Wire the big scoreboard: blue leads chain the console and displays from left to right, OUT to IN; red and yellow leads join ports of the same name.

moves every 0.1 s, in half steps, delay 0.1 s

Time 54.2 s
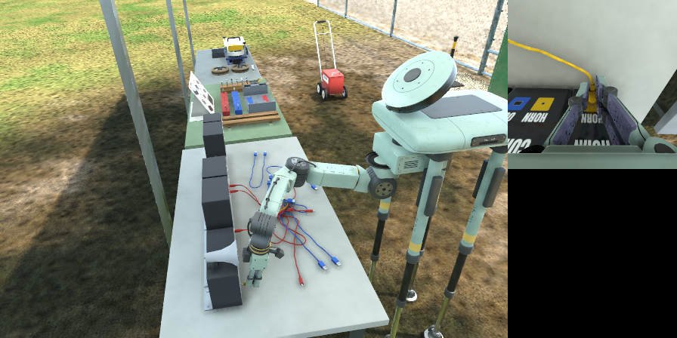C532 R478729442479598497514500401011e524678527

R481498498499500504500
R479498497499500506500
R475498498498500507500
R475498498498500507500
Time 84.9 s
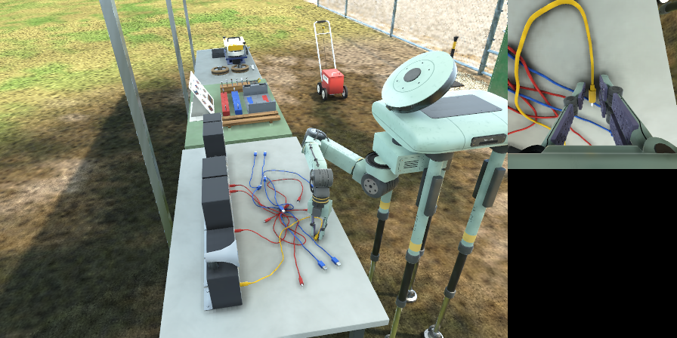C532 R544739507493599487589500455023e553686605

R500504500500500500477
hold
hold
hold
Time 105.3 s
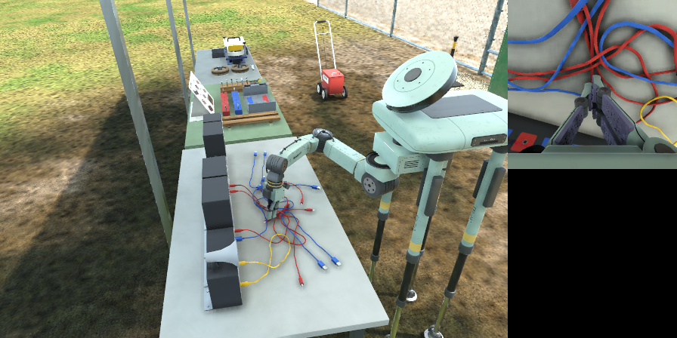C532 R497738537485598489559500419000e563692613

hold
hold
R500500500
hold
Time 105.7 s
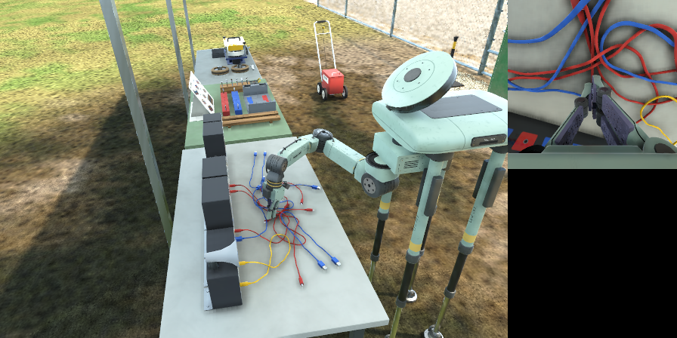C532 R497738537485598489559500419000e563692613

hold
hold
hold
R500502500500500500523
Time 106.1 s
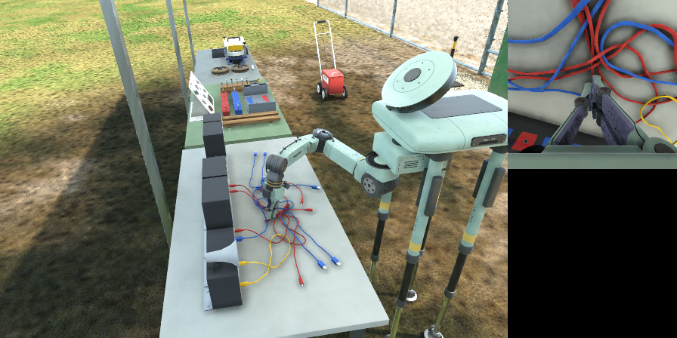C532 R497738537485598489559500419000e563692613

hold
hold
hold
hold
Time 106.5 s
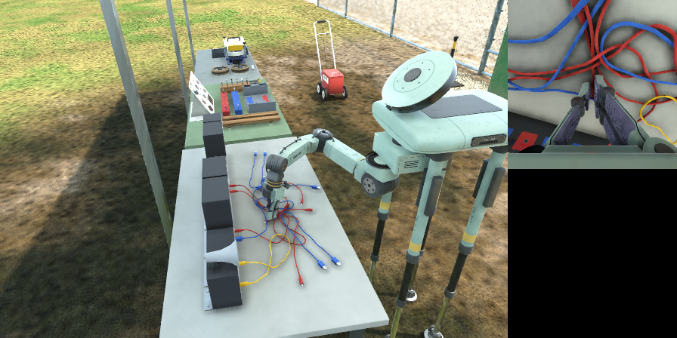C532 R497738537485598489559500419006e563692613

hold
hold
hold
R500494498501500498500
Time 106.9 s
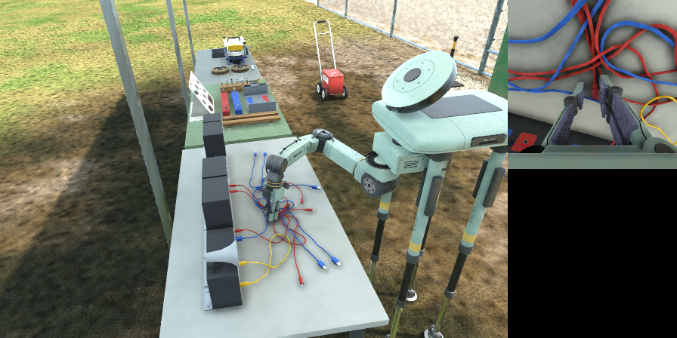C532 R497738537485598489559500419023e563692613

R501488498503500495500
R501480498505500495500
R500478500503500495500
R500486500
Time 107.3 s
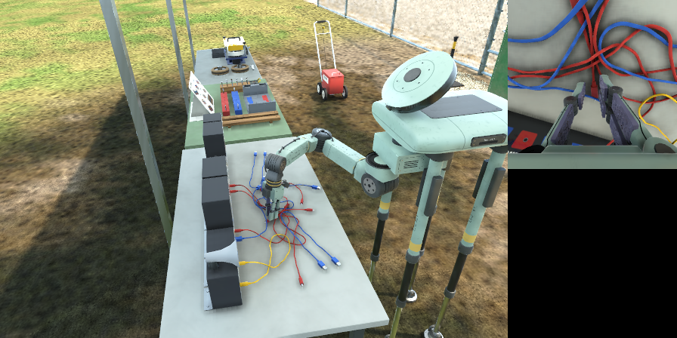C532 R497736536487599491559500419023e561690611

hold
R500498498502500500500
hold
R500500500
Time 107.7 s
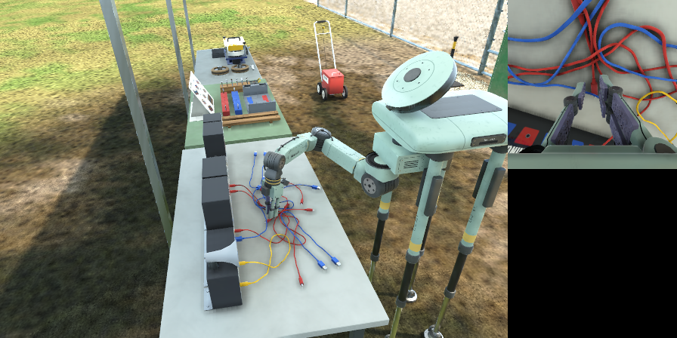C532 R497734536489599492559500420023e560688611

hold
hold
R500508500498494500500
R502516500499490502497
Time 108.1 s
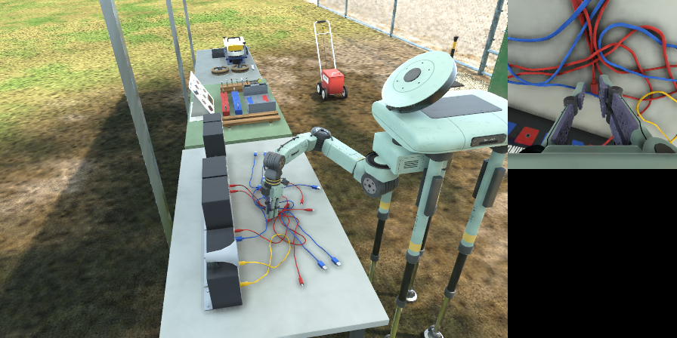C532 R497734536489599492559500420023e560688610

R500520498499490502497
R494516493500490500500
R487510489500494500500
R482506484
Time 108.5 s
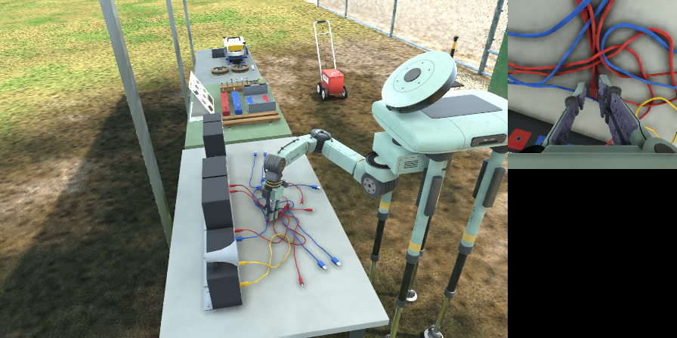C532 R497737536488599490564500423020e560691611

R484508485
R492510492
R503508503e505498503
R513504511
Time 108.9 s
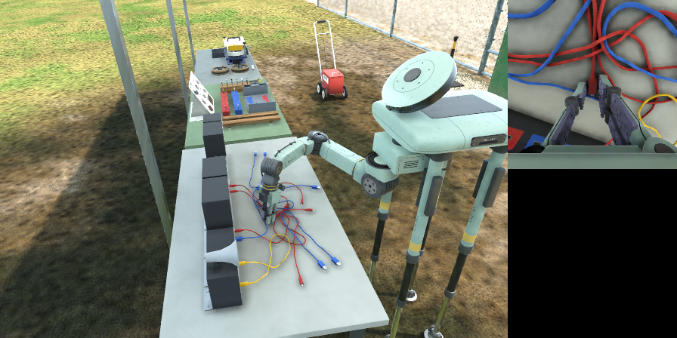C532 R494739533489599490566500425020e557692609

R518504516
R518504516
R513502511
hold
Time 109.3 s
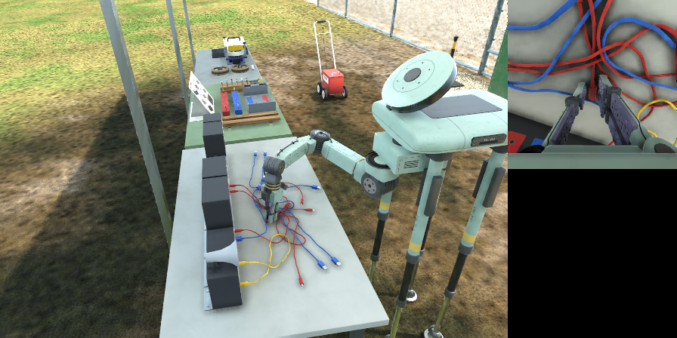C532 R497739535488599490566500424020e560692611

R502504501
hold
hold
hold
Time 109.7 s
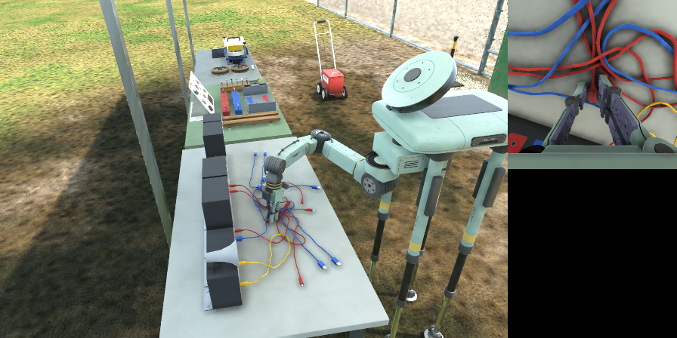C532 R498739536488599490566500424020e561692612

R502508500500500500480
hold
hold
hold
hold
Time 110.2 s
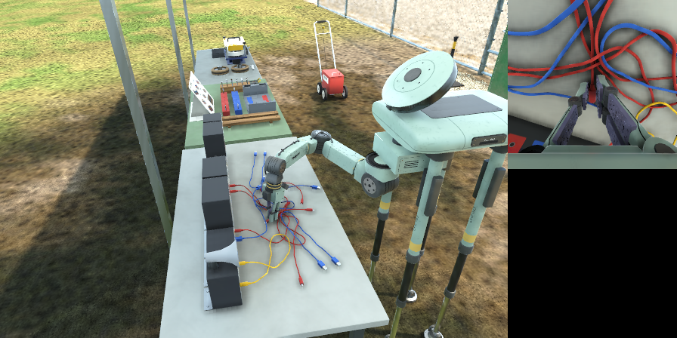C532 R498739536489599490565499424012e561692612

hold
hold
hold
hold
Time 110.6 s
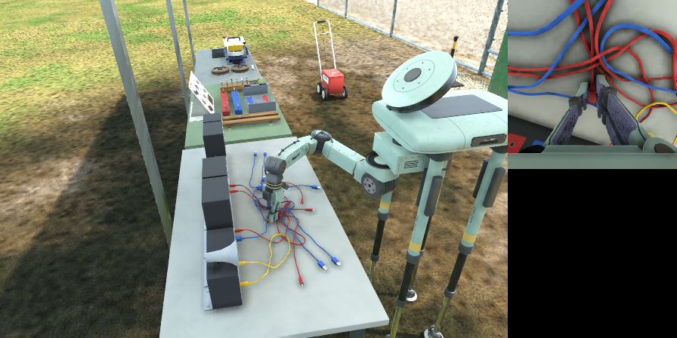C532 R498739536489599489566500424012e561693612

hold
R511492512
R519474520502502500500
R517438519500504500500e523466509
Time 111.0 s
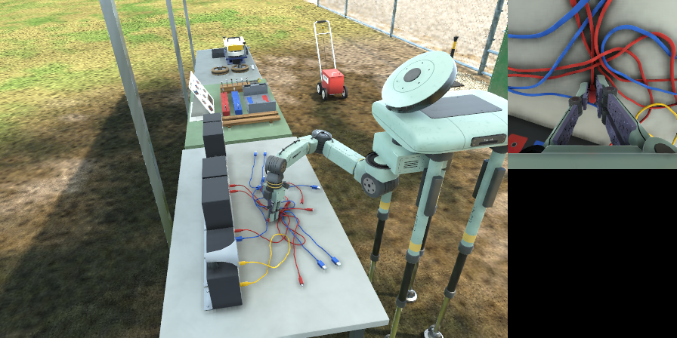C532 R499738537488599490565500424011e562692612

R503414514500510500500e512452499
R468424522500526500500e497452488
R434448534498544500500
R413476542499556502500
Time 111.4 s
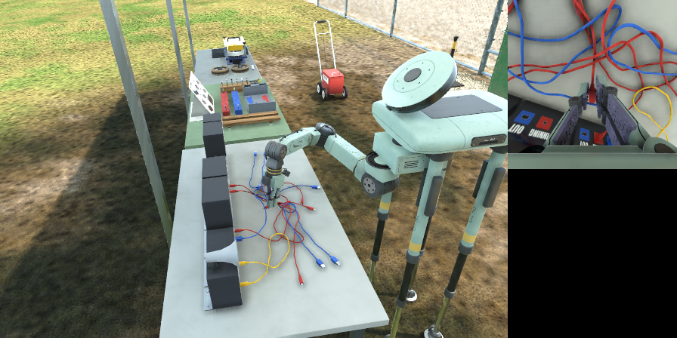C532 R496723542487599491554500416011e565684612

R411500540499556504500
R412520529499548506500e470496478
R418534520501534504500e465504475
R436536507501520504500e468512479
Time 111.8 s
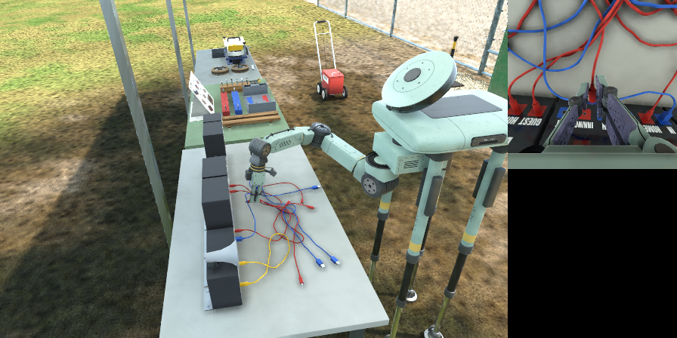C532 R478724549483598496520499402011e559681608

R459532500e476516485
R479518499500502502500e488508493
R494506499
hold
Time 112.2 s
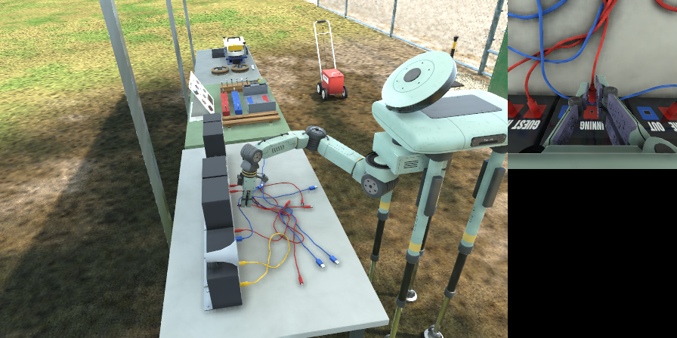C532 R470729549482598497514500401011e553683604

hold
hold
hold
hold
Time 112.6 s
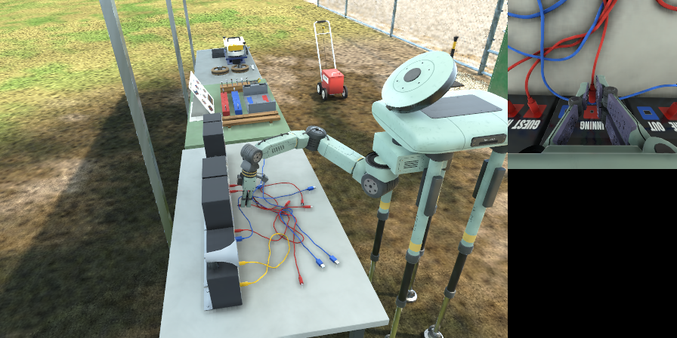C532 R470729549482598497514500401011e553683604

R513504501501500494500
R526508504503500485500
R536510504503500479500
R540510505503500477500
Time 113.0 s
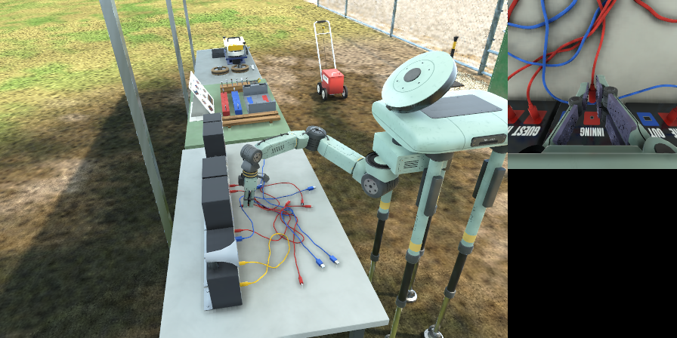C532 R474730550488599498514500401011e553683604

R538512503503500479500
R530510503504500481500e497494495
R517506502
hold
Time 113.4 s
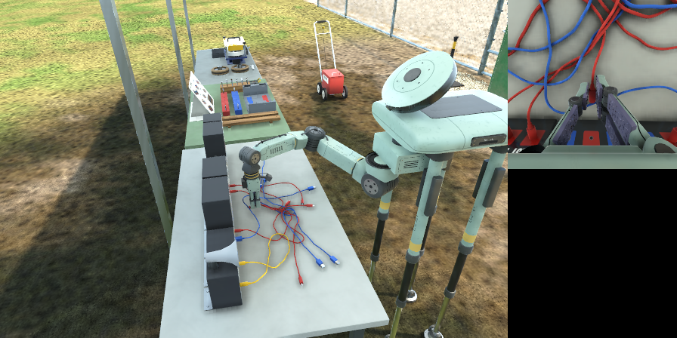C532 R481732551503600500514500401011e552683603

hold
hold
hold
R504514493
R509530486
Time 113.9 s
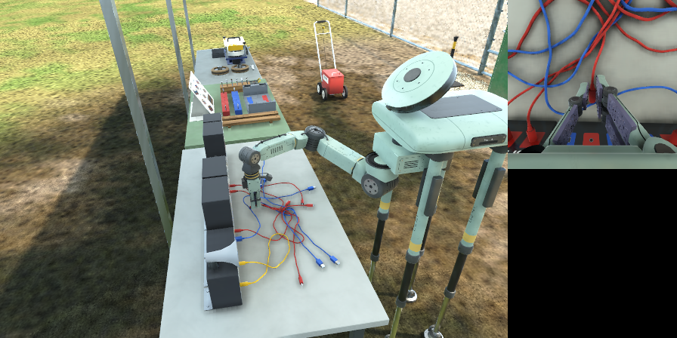C532 R481732551503600500514500401011e552683603

R517536484
R525528486
R533512492
R536494497499500502500
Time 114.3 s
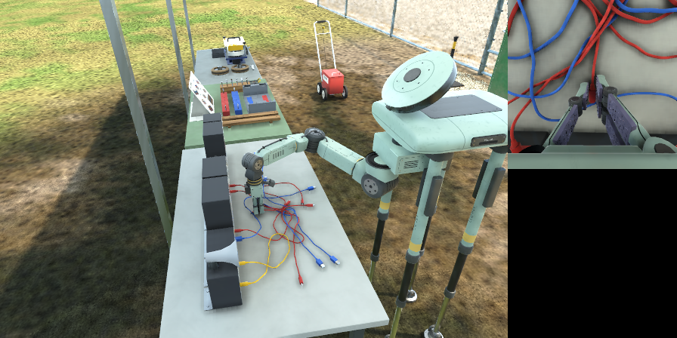C532 R485738548503600500514500401012e553686604

R527468500498500509500e531480519
R512446499497500515500e530470515
R504442499497500515500e526476512
R500452502497500513500e521482509
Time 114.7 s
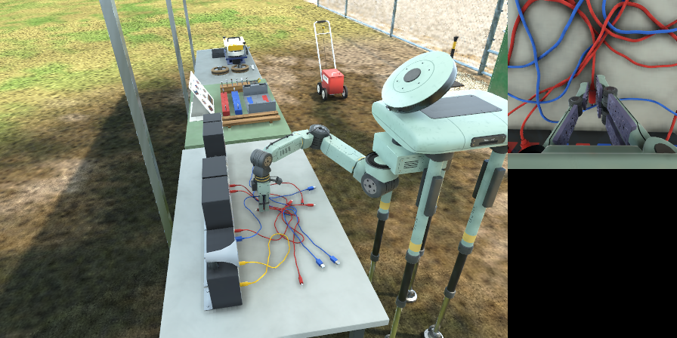C532 R490733547496600499514500401011e559683608

R500474500
R500490500
hold
hold
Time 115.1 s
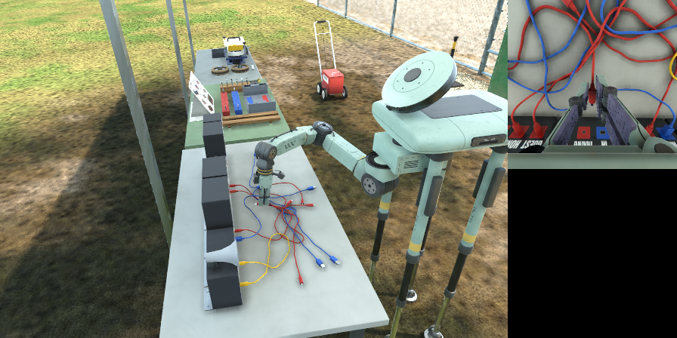C532 R490726547490600498514499401011e561680609

R495486503500500502500
R483472506501500504500
R457476510500500508500
R433492514499500513500
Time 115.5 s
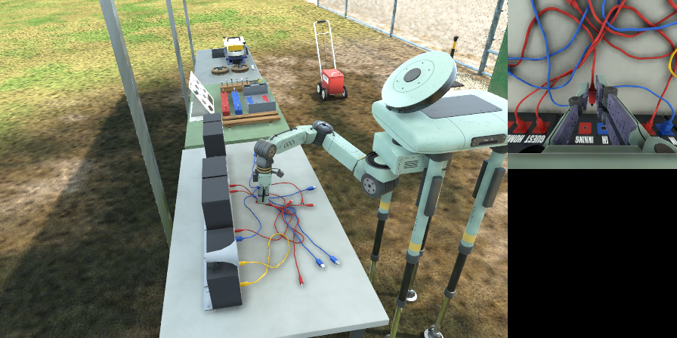C532 R489723548489599498514500401011e561679609

R427516512498500511500e476514487
R435534501498500509500e474518486
R450536498e476514485
R468528497e483512490
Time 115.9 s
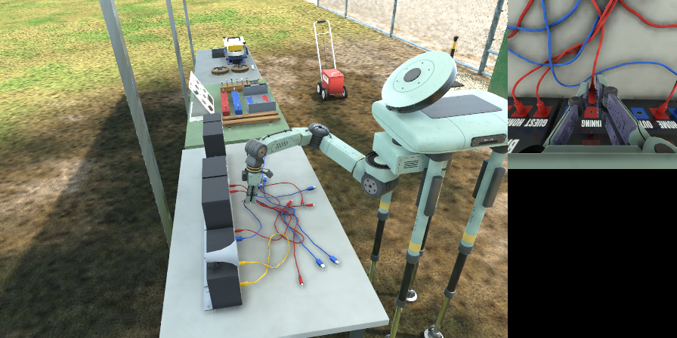C532 R475725550483598497514499401011e556682606

R485514499
hold
R500500500
hold
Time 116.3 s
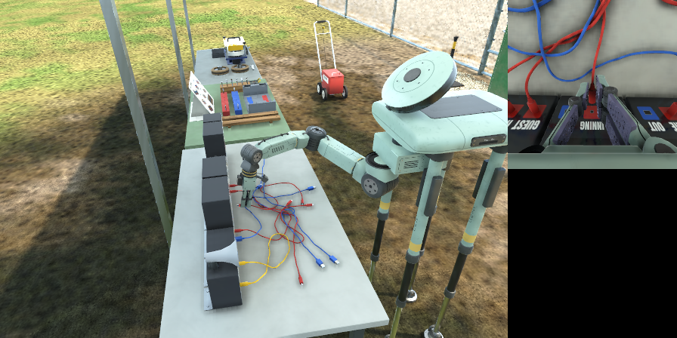C532 R470729549482598497514500401011e554684604

hold
R500500500501500496500
R500502500502500491500
R500502500502500491500
R502502500500500492500
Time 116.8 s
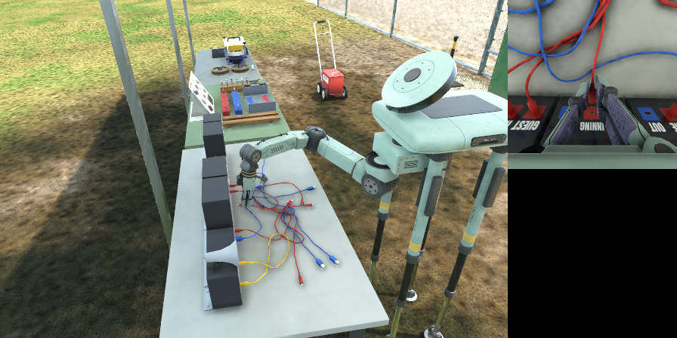C532 R470729549485599497514500401011e552683603

hold
hold
hold
R491500498502500500500
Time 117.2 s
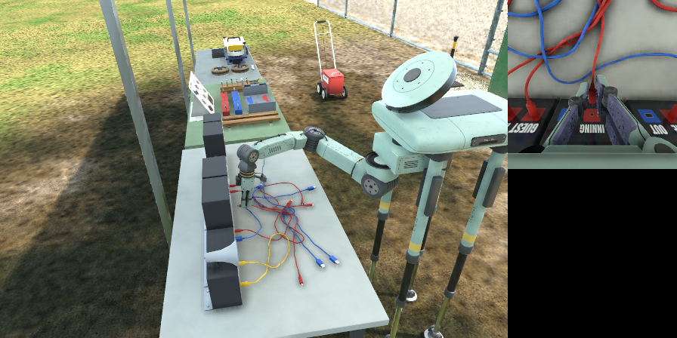C532 R471730549488599497514499401011e551683602

R481500496
R476500495
R479500497
R483500498
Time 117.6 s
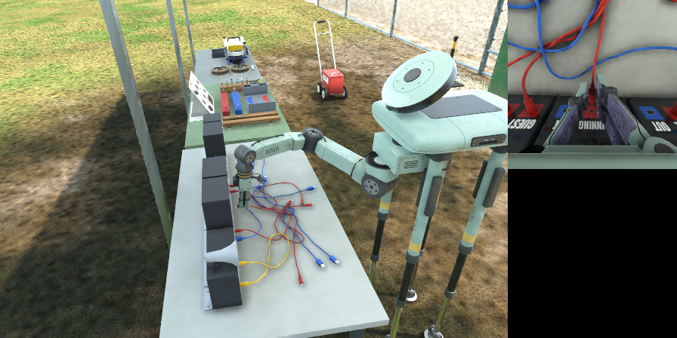C532 R467730549489599498514500401011e548683599

R485500499501500504500
R487496499500502508500
R489494498497500511500
R485492499497500511500
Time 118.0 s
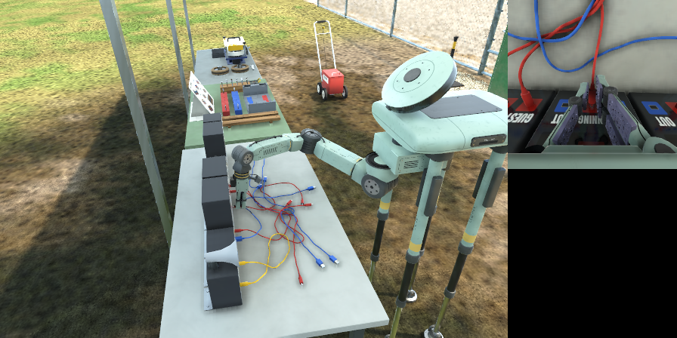C532 R464730548487599499514501401012e547684598

R481492498498500511500
R479496497500502510500
R477498497
R483498498498500507500
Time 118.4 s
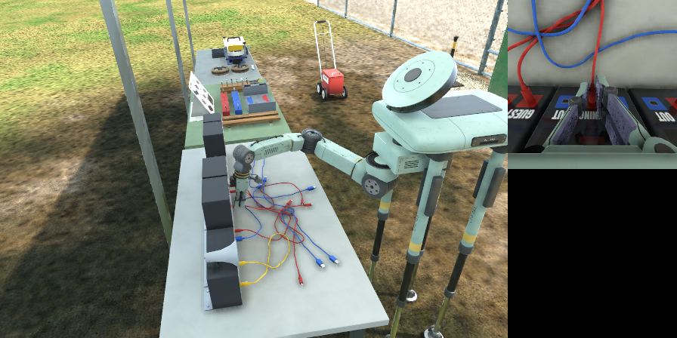C532 R463729548482598498514500401012e548684599

hold
hold
R492500500499500504500e505494503
R500500500498500500511e505492503
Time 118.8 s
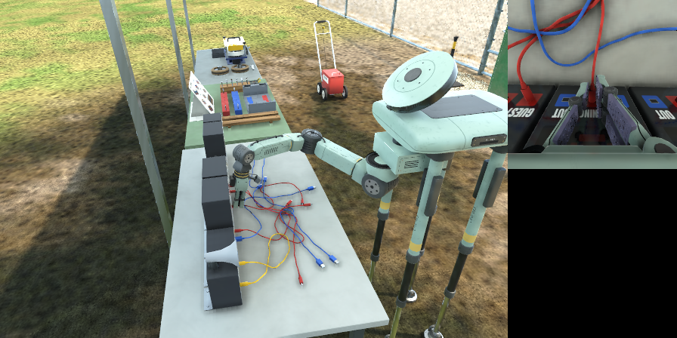C532 R463729548482598497514500401012e547684599

hold
R500500500
hold
R502498501500498502500
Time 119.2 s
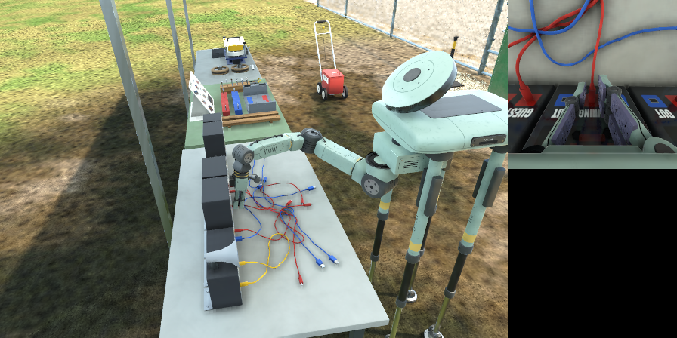C532 R462729548483598497514499401023e548683599

R511488503500490500500
R522474505500480500500
R533470510500464500500
R543474514500452500500
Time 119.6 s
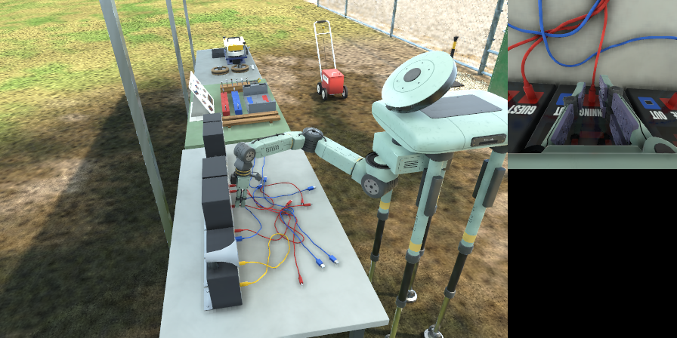C532 R465726549482598496521499402023e550683601

R548484519502444500500e534506531
R550490521502438500500e536508530
R548496521500438498500e534516529
R549500523500438498500e531522527
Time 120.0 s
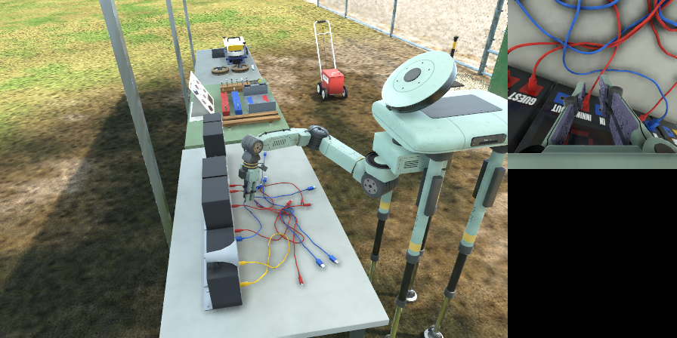C532 R474722553485598490557501418023e557684607

R549500523500438498503e528520524
R551502523501438498503e528520522
R549502523502438500500e528520520
R549504523502438500500e529516520
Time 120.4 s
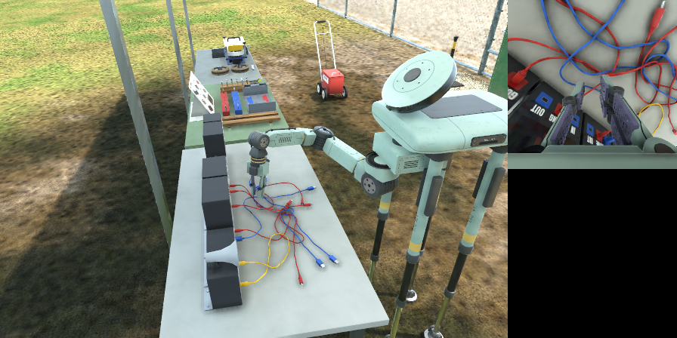C532 R485722558491598485588500452026e564689613

R549504525500438500500e535492518
R551502525500438498500e539482517
R554502526502436500500e543476516
R553504524502436500500e541482515
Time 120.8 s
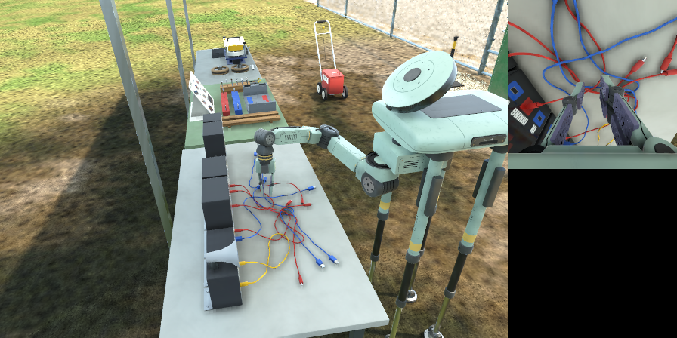C532 R496723563499598483600500495026e571689617

R556504526502438500500e545476514
R556502528500438498500e542482512
R554502528500438500500e546474510
R556504528500438500500e551466508
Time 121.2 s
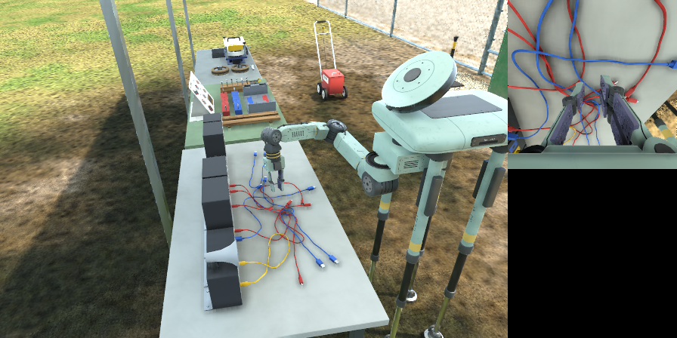C532 R508723568506599485592501540026e581684620

R558502529502438500500e549472507
R558502529502438500500e547490509
R558504529500438500500e551484506
R557506530500438500500e553486506
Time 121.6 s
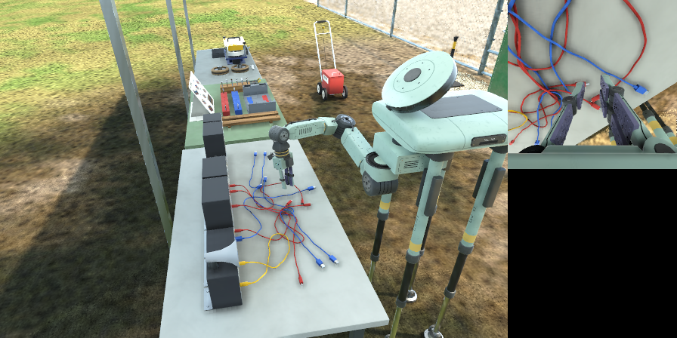C532 R520724574511599490564500577026e591680622

R552506527500442500500e552480502
R549508523500444500500e546490501
R544510522500446500500e538508505
R542514521500448500500e535522508
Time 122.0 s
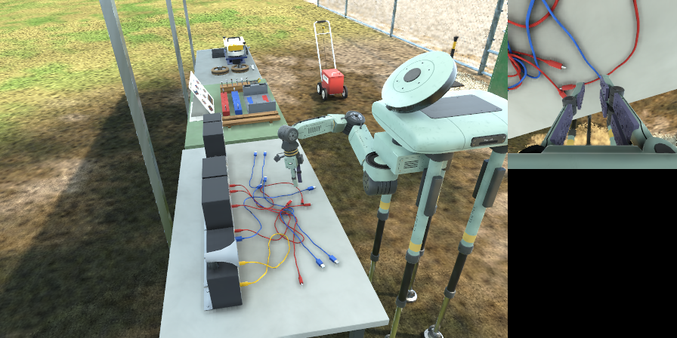C532 R531725580514599496526501597026e603676623

R537516518500452500500e529526507
R533516517500456500500e533506502
R526518514500458500500e532488496
R524520513502460500500e526496498
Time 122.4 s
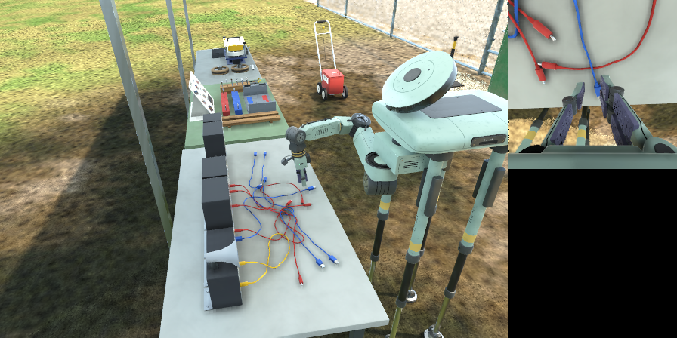C532 R539729584514599501490501600026e610680624

R518518508500468500500e517514502
R512514505500476500500e511516503
hold
R502502501500496498500
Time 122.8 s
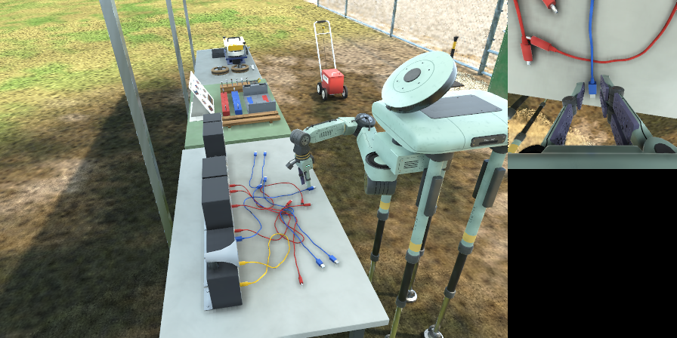C532 R543732586513599504469500595026e615681624

hold
R500500500500500500500
R500504500
R502520500
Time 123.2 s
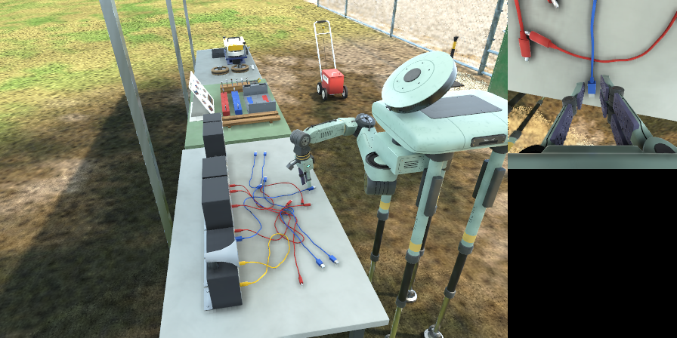C532 R543733586514599505465501594026e615682624

R502536500
R502536500
R500530500
R500516500e500502500
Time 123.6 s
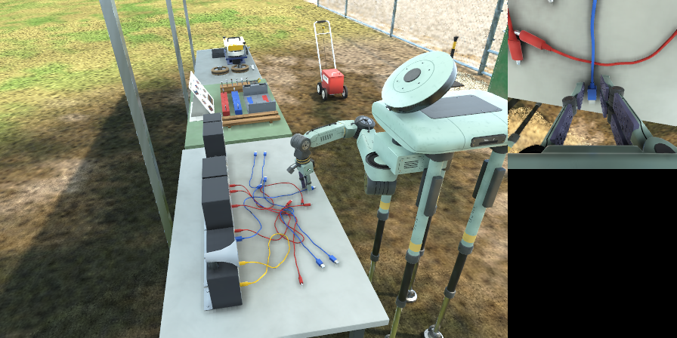C532 R544738586514599505465500594026e615685625

hold
R500508500500500500474
hold
hold
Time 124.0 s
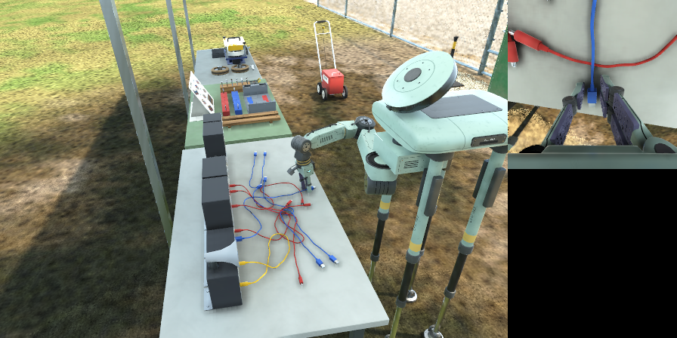C532 R544740586513599505465500594025e615685625

hold
hold
hold
hold
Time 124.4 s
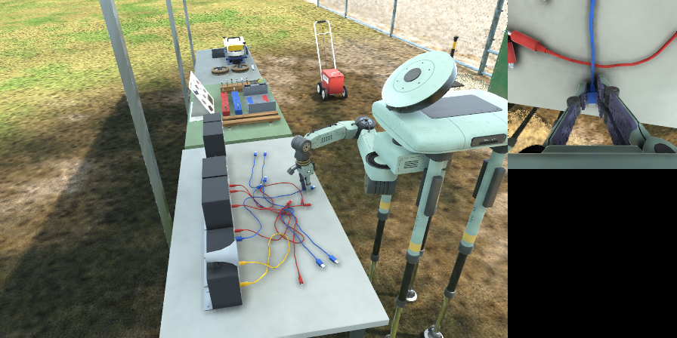C532 R544740587512599506465499594015e616685625

hold
hold
hold
R501484496
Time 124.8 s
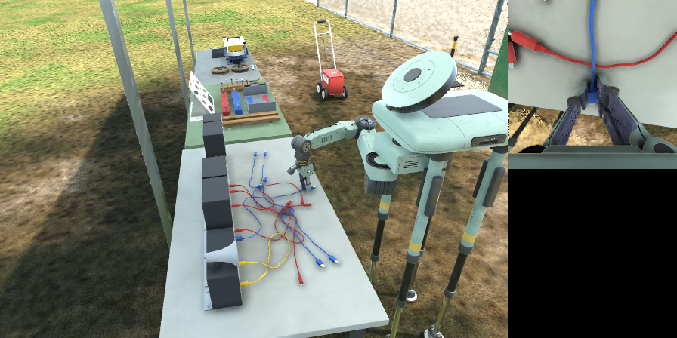C532 R544740587512599506465499594015e616685625

R501462496
R500448500e499474494
R500448500e501472494
R500468500e499482496
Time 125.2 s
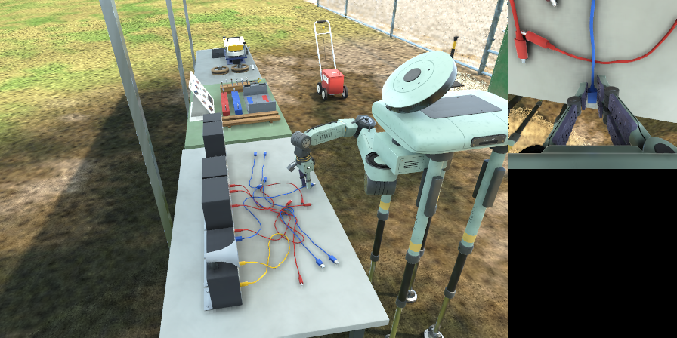C532 R544733586513599505465500594015e615682625

R500488500
hold
hold
R493490498500510500500
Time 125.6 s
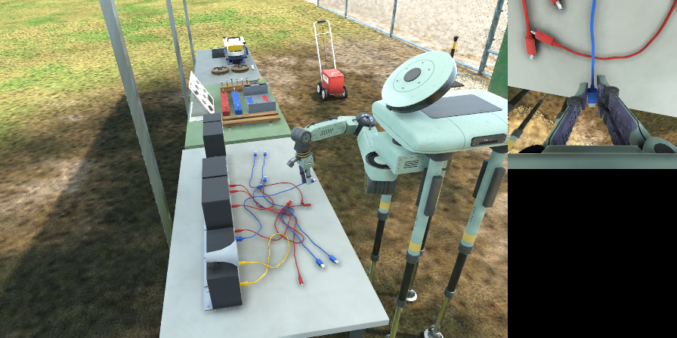C532 R544729586513599505465500594015e615680624

R482478494500520500500
R468470487500534500500e467466490
R455470482500546500500e458460488
R445476478500554500500e449462486
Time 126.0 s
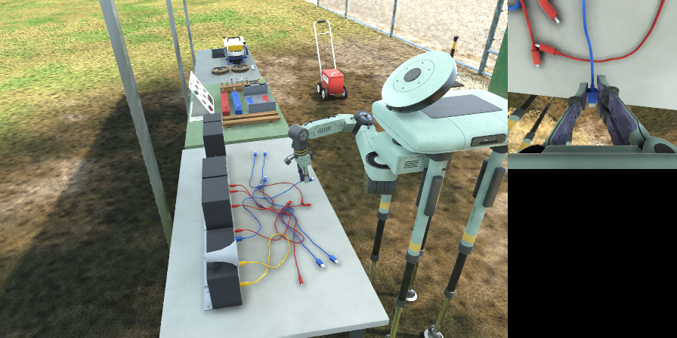C532 R540725585514599503479500598015e612676623

R439482476500560500500e449464486
R437490476500560500500e449468484
R436494474500560500500
R439498469500562502500e445504493
